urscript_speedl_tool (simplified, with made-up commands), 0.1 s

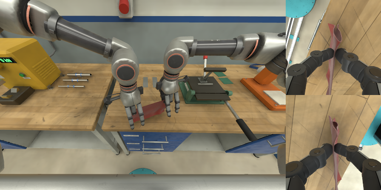R 111 383 310, 0 100 0, 37 0 -93, 0, tips 0 -9 145, 23 78 145, 0 8 147, -23 84 143. L -50 383 248, 0 100 0, -35 0 93, 0, tips 0 11 146, 23 -77 145, 0 -6 147, -23 -78 145. Base. Head 0 48. Camera 522, 0 74 67, 100 0 0

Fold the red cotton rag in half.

right: speedl(in_tool([0.000, 0.000, 0.000, 0.00, 0.00, 0.00]), a=5)
right: rq_move(255)
right: set_thumb([0.000, 0.000, 0.000])
right: set_index([0.000, 0.000, 0.000])
right: set_middle([0.000, 0.000, 0.000])
right: set_ring([0.000, 0.000, 0.000])
left: speedl(in_tool([0.000, 0.000, 0.000, 0.00, 0.00, 0.00]), a=5)
left: rq_move(254)
left: set_thumb([0.000, 0.000, 0.000])
left: set_index([0.000, 0.000, 0.000])
left: set_middle([0.000, 0.000, 0.000])
left: set_ring([0.000, 0.000, 0.000])
set_base([0.000, 0.000, 0.00])
set_head([0.00, 0.00])
